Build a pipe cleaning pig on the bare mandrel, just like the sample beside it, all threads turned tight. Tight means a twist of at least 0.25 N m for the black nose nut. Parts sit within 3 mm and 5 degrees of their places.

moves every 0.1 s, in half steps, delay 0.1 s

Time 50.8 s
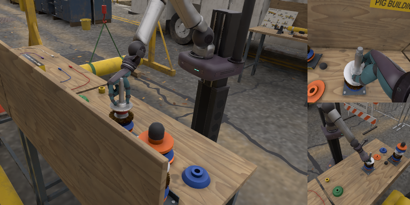C529 R475616463521587455410499457023t516519624i515568625m507545563r490543556l478542551e517509553

R498496506500500498500t499500500i500499500
R493490516t500498500i500502500
R487486529500502498500t500496500i500504500
R475480559500508500500t500491500i500512500m500499503r500499502l500499501
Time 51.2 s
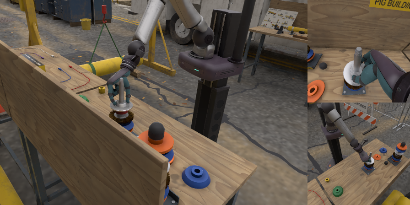C529 R474616463522587455410500457026t516516624i514570625m507545563r490543556l478542551e516509554

R462482586500514500500t500486500i500518500m500499506r500497503l500499503
R451488614500520500500t499491500i500514500m500500506r500498506l500499503
R446500632500526500500m500500506r500499504l501498506
R446512642500530500500m499500505r500500503
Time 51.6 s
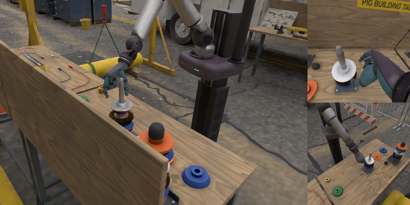C529 R467614479517587453406500466046t515505624i514588625m507544570r490540561l478540555e517506565

R450522644500532500500t500501500r500500502l500500503
R451528646500532500500m500500502r500500502l500500502
R453532646500532500500r500500502
R453534646500532500500i501500500m500500501r500500502
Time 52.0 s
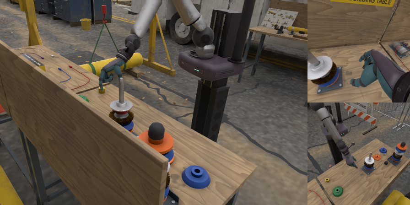C529 R458618501509587451402500482045t515505624i514588625m506544574r490540564l478539559e516505576

R453536646500532500500r500500502
R453538646502532500500
R453538646502532500500
R454540644500532500500
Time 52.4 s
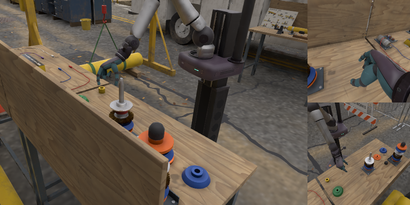C529 R450624524501587450400500499045t515505624i515588625m506544574r490540566l478539559e514508585

R456542642500532500500
R456544642500532500500e482528549
R456546642500532500500e482530545
R456548640500532502500e480534547
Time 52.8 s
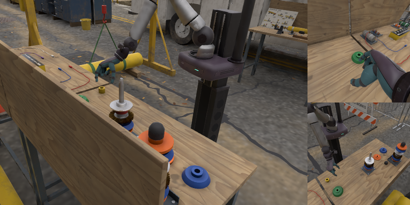C529 R442630546492587451401501517045t515505624i515588625m506544574r490540566l478539559e512512594

R456552638502532502500e478542549
R461564622502528500500e472552547
R467574605502524500500e466562541
R481574571500516500500e465560528
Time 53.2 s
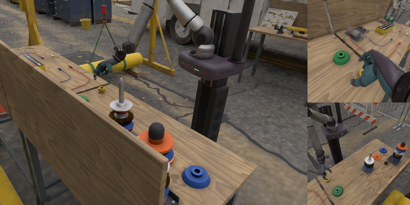C529 R436638564485587452405500530045t515505624i515588625m506544574r490540566l478539559e509517600

R490562542e469550517
R497542518e478534507
R500524506e486520501
Re492510500
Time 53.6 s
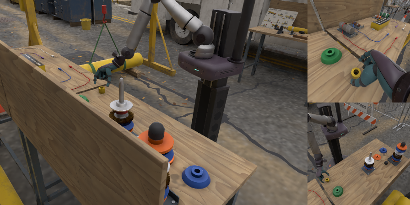C529 R433648571483587453406500535045t515505624i515588625m506544574r490540566l478539559e504525604

R502504500
R502500500500502500500
hold
hold
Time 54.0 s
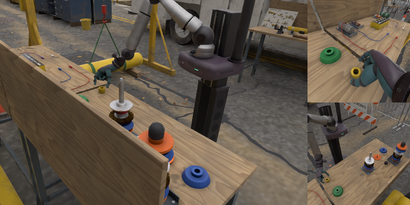C529 R433649571482587453407500536045t515505624i515588625m506544574r490540566l478539559e503526604

hold
R506522498t500505500i500493500
R506542494t500511500i500487500
R506544494t500511500i500487500
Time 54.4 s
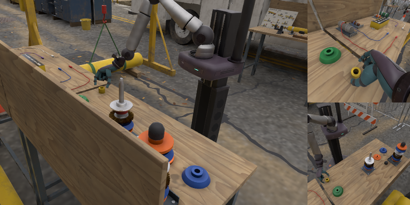C529 R433650571482587453407500536041t515508624i515584625m506544574r490540566l478539559e503527604

R504530496t500510500i500488500
Rt500509500i500489500
Rt500509500i500496500
Rt500505500i500498500
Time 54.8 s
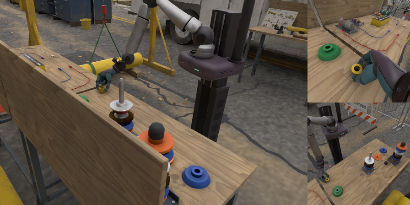C529 R434655570482587453407500536021t515521625i515570626m506544574r490540566l478539559e500531604

Rt501507498i501490497m500500499r500500499
Rt501516495i502478493m500500497r500500497l501500498
R502500500t502525492i504471490
Rt502526492i504474491m500500497r500500497l501501497
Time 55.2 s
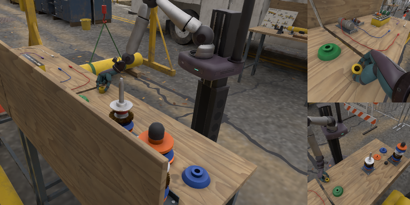C529 R434655570482587453407500536019t515521624i515567625m506544572r490540564l479539558e500532604

R502496500t503528492i505474491m500500497r500500497
R504486498m500500497l500500498
R504470492m500500497r500500497l500500498
R511446476500496502500
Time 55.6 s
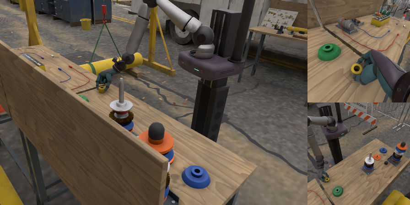C529 R434655570482587453407500536018t513522624i521567625m506544568r490540561l479540555e500531604

R520424455500492502500t506527492i499474490m500500497r500501497l500501498
R529412431500488502500
R536408412500486500500t508527492m500500497r500501498l500501498
R540410400500484500500
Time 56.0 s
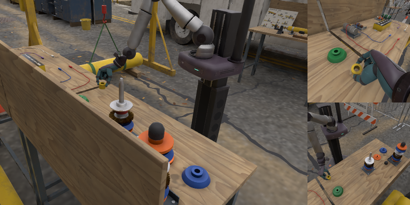C529 R437642561484587453405500532018t513522624i521567625m506544565r490541558l478541553e506520598

R543410394500482500500
R545412390500482500500t507528492m500501499r499501499l500501499
R545414390500482500500
R545416388500482500500
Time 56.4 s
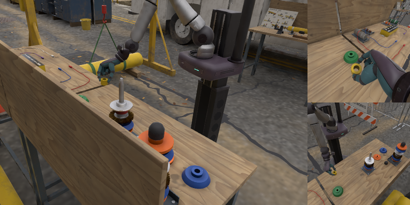C529 R444628545488587451403500523019t516522624i521567625m506545563r490542556l478542551e514508588

R547416388500480500500i499473489r500502499
R545416388500480500500
R547416388500480500500
R545418388500482500500
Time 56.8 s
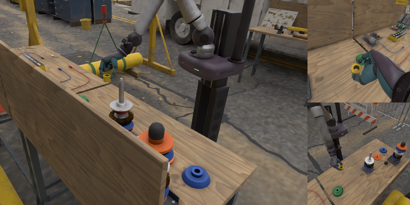C529 R451616527493587451401499513019t518522624i519567625m506545563r490543556l478542551e524500578

R547418388500482500500
R545418388500480500500
R545420388500480500500
R545420386498480500500t505528492i500473490
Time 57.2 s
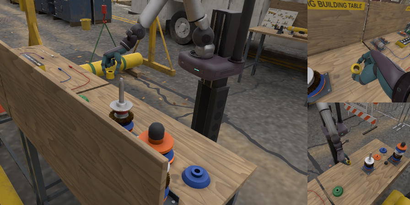C529 R458603509498587451400500502019t518522624i519567625m506545563r490543556l478542551e534494570

R545420386498480500500
R545422384498480500500
R547424384500480500500t501527492i505474491
R547430382500480500500t499527492
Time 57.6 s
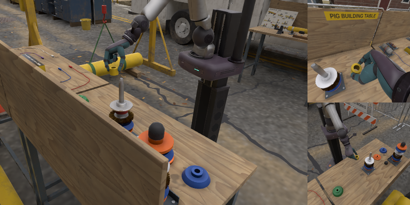C529 R465591491504587450400500492019t522523624i515567625m506545563r490543556l478542551e543491563

R547436380500480500500
R545450380500482500500t498526492i503472490
R543466386500482500500
R534482407500486500500
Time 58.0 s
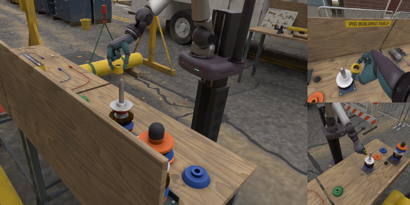C529 R471584474508587451402500483019t519523624i520568626m506545563r490543556l478542551e548490557

R525492433498488500500i499471488
R514498461
R509500478t505526492
Rt503527492i505473490
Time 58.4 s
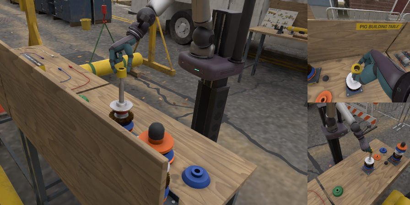C529 R475582463511587452403500477019t518522624i515567625m506545563r490543556l478542551e548492551

hold
R500498502500500500500
Rt500526492
R500498504
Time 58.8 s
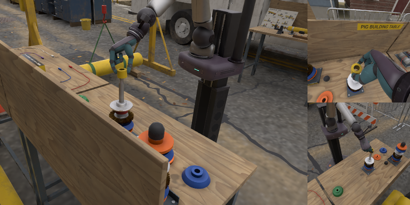C529 R476583462512587451403500476019t519522624i516568626m506545563r490543556l478542551e548492550

hold
R502500504
R498510508
R496522510
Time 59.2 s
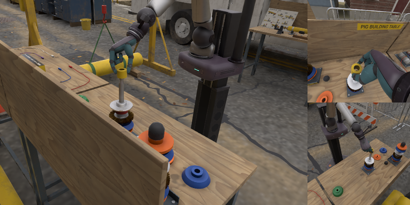C529 R476583463512587452403500476019t518522624i516568626m506545563r490543556l478542551e548492550

R493536512
R496548508t500526492i503472489
R498564506
R502580504
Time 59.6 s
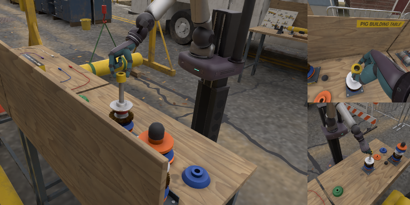C529 R475588463512587452403500476019t518522624i514567625m506545563r490543556l478542551e546493550

R502596504
R502602504
R500590504t499527492
R500568506
